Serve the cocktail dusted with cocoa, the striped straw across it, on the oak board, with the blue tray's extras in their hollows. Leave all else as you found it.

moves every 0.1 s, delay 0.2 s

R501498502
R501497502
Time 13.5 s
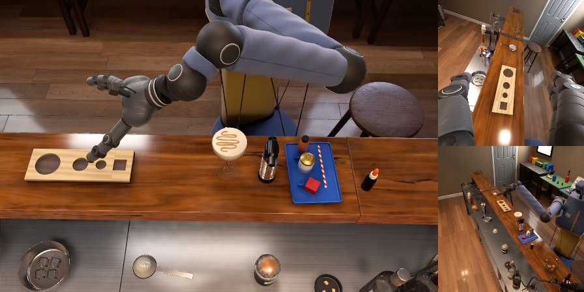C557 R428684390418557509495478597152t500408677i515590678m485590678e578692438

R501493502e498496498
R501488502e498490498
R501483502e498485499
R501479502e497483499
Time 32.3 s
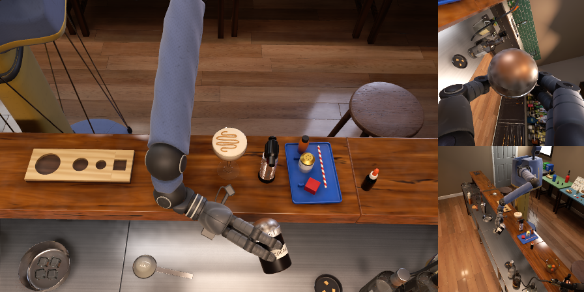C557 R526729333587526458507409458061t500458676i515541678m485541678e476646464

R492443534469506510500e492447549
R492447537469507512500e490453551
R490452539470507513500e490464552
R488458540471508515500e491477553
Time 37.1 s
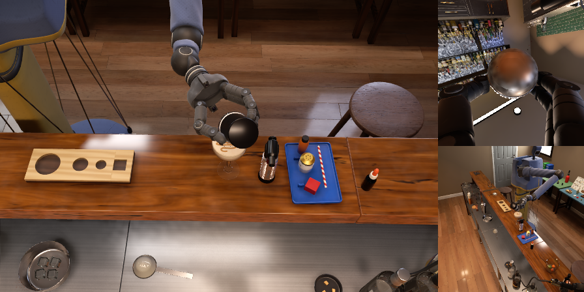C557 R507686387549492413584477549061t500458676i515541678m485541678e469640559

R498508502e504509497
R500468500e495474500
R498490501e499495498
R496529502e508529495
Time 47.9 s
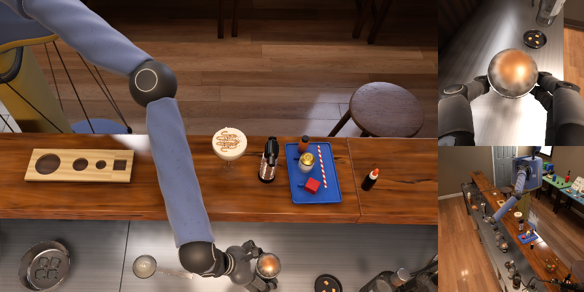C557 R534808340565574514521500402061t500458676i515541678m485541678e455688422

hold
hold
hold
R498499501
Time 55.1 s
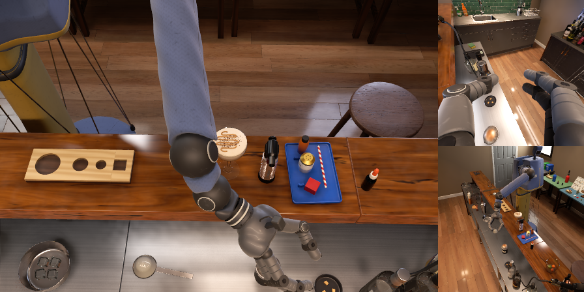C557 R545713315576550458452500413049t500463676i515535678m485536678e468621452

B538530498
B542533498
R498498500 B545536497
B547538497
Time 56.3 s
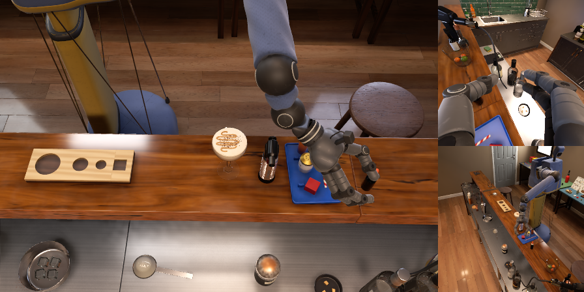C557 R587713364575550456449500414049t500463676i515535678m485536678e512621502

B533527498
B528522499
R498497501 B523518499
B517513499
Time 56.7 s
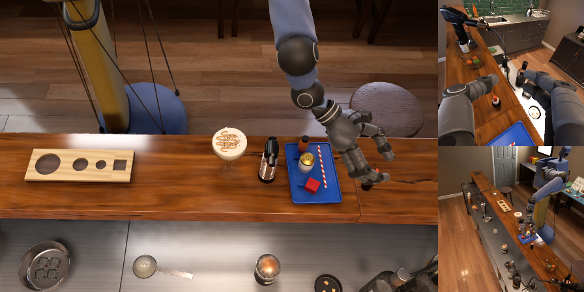C557 R599713378574550456449500414049t500463676i515535678m485536678e525621516

B511509499
hold
hold
hold
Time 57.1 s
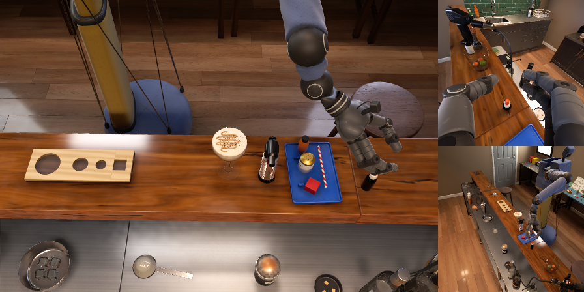C557 R604713383574550455449500414049t500463676i515535678m485536678e531621523

hold
hold
hold
hold
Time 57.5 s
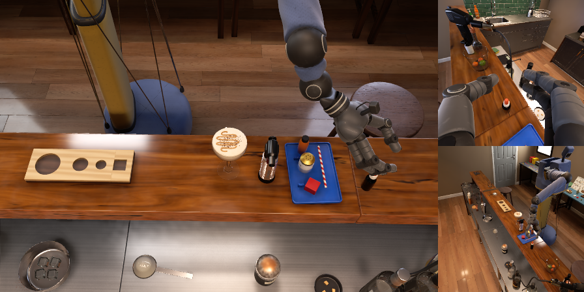C557 R603713383574550456449500414049t500463676i515535678m485536678e532621524

hold
hold
hold
R492497502502503504500
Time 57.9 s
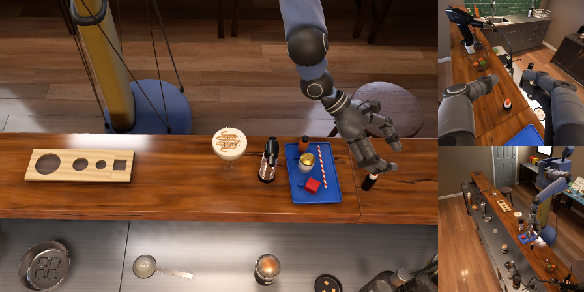C557 R604713383574550456449500414049t500463676i515535678m485536678e532621524

R486496502506505509500
R479494503510508515500
R471494502514509521500
R461497501517504525500e484497469
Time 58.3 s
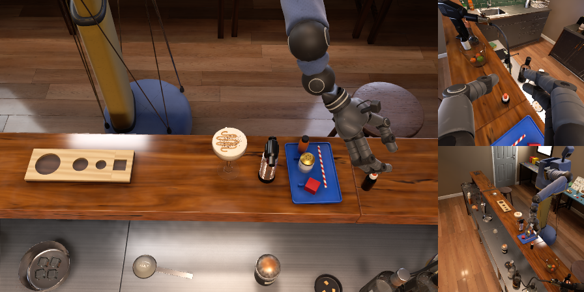C557 R600713383567559455444500417049t500463676i515535678m485536678e532619525

R454501497518498527500e473502446
R454505495518494526500
R459509495517493524500
R466512497514494521500
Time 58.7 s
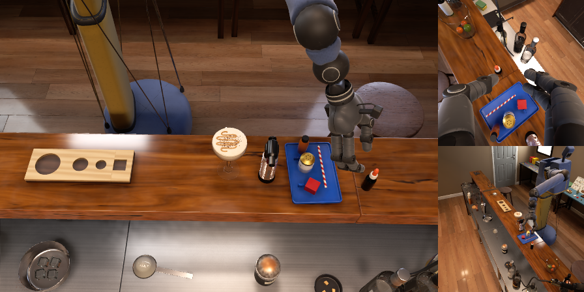C557 R583713384539587471441499419049t500463676i515535678m485536678e526616517

R472514499512496519500e458530433
R477515501510497516500e453532431
R481517500508498513500e452537435
R484520499506499510500e458538446
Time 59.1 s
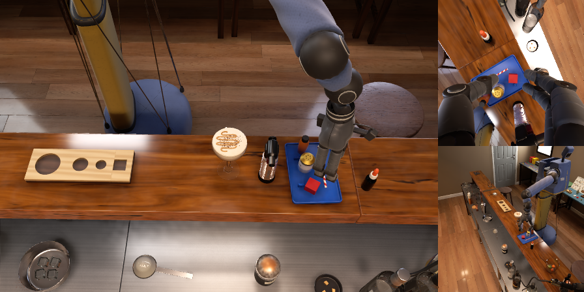C557 R569720383512599492447500415049t500463676i515535678m485536678e513622495

R489519500504500506500e472530465
R494516504e486519482
R498509507
R498502506
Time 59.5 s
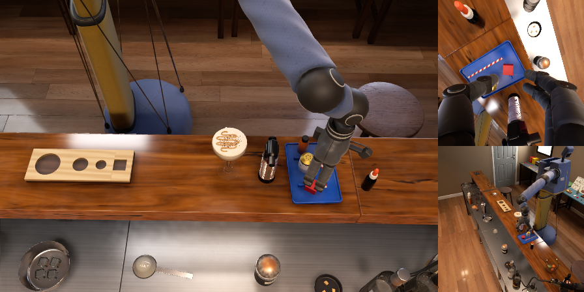C557 R564729381500600500448500415049t500463676i515535678m485536678e500631478

hold
hold
hold
hold
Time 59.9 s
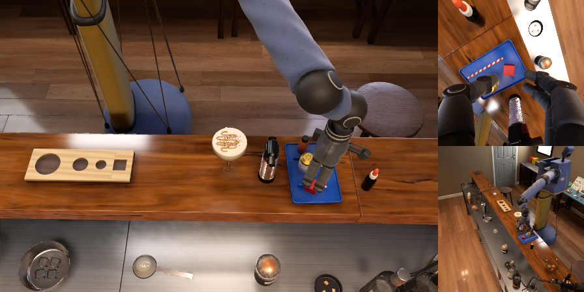C557 R564730382500600500448500415049t500463676i515535678m485536678e500631479

hold
hold
hold
hold
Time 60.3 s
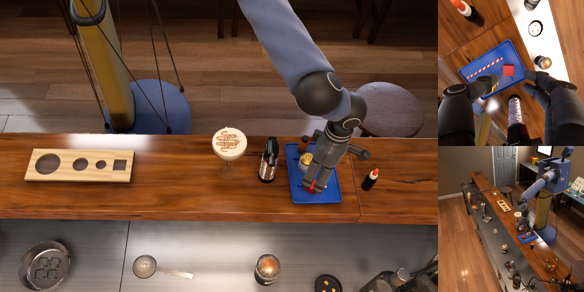C557 R564730381500600500448500415049t500463676i515535678m485536678e500631478

R497508506
R497517508
R498525509
R499528509
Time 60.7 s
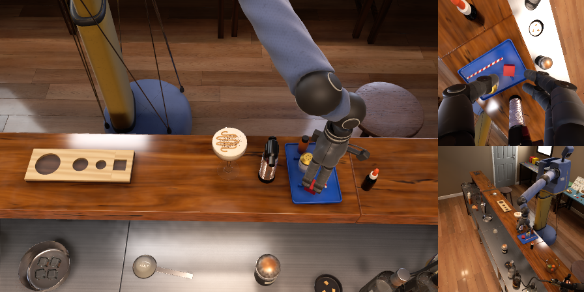C557 R564733382500600500448500415049t500463676i515535678m485536678e501631479

R497527507500499500500
R497523505
R497519504
R497515504
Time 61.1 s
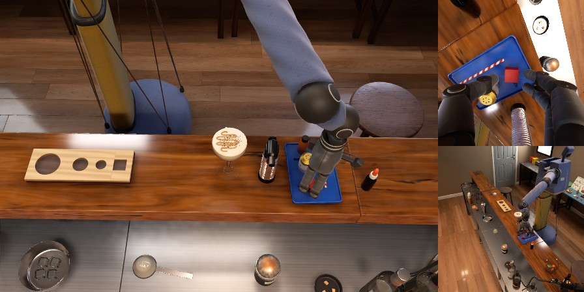C557 R564745384500600500449500414049t500463676i515535678m485536678e505636482

R497508504
hold
hold
Rt500504500i500496500m500496500
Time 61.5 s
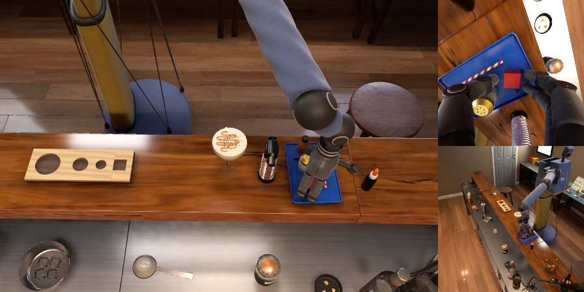C557 R564750384500600500449500414049t500463676i515535678m485536678e507640482

Ri500495500m500495500
Rt500505500i500495500m500495500
Rt500504500i500495500m500495500
Rt500504500i500495500m500495500
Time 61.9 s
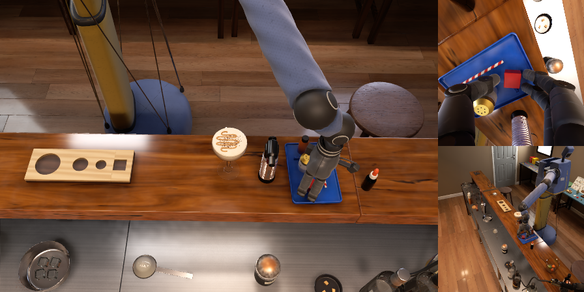C557 R564750384500600500449500414043t500467676i515532678m485532678e507640482

Rt500504500i500495500m500495500
Rt500504500i500495500m500495500
Rt500504500i500495500m500495500
Rt500501500i500499500m500499500
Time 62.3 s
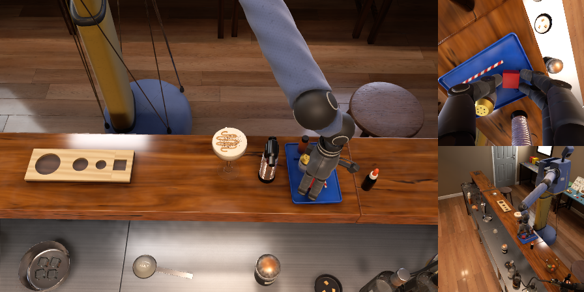C557 R564750384500600500449500414033t500471676i515526678m485527678e507640482

Rt500503499i500498499m500498499
Rt500505499i500497499m500497499
Rt500506499i500496499m500496499
hold
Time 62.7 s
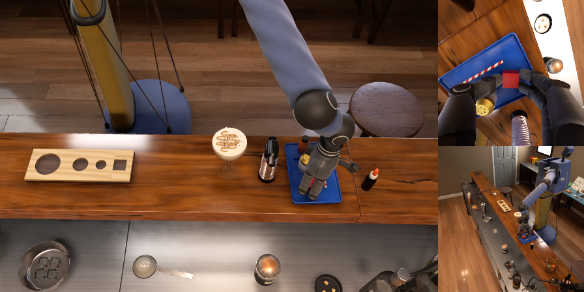C557 R564750384500600500449500414031t500472677i515525678m485526678e507640482

hold
hold
Ri500495499
hold
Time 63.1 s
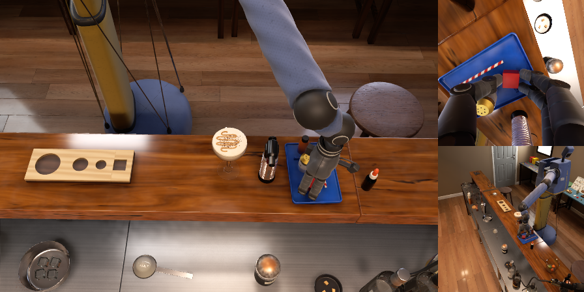C557 R564750384500600500449500414030t500473677i515525678m485526678e507640482

R497500504
hold
R498500504
hold
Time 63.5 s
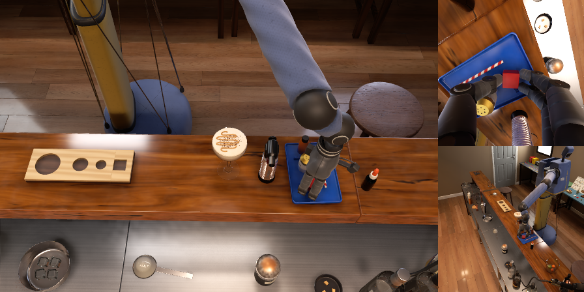C557 R564750384500600500449500414030t500473677i515525678m485526678e507640482

hold
R497492504
R497483504
R497470504499501498500
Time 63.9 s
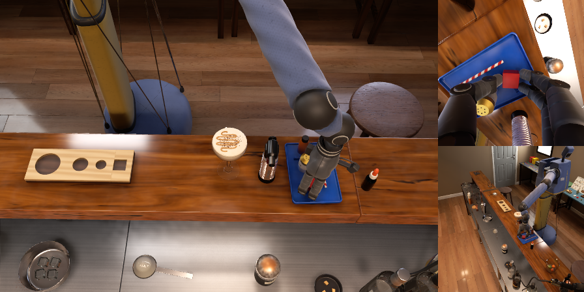C557 R564750384500600500449500414030t500473677i515525678m485526678e507640482

R495459503498501497500
R490449502496502494500
R484443499494505490500e504457522
R480444497491507486500e507454531
